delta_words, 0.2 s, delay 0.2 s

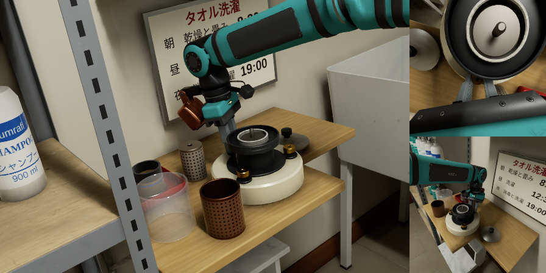R -3 446 947, 12 99 -6, -42 0 -91, 24. Camera 518, -6 40 91, 99 16 0

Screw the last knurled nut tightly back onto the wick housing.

R right 1 up 1 away 1 cw 34 close 10
